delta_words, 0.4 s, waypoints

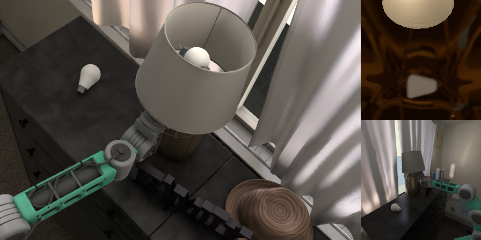R 169 876 641, 40 -81 42, -58 13 81, 58. Camera 1271, 14 87 48, 99 -16 0

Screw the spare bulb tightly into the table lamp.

R left 1 cw 10 close 2
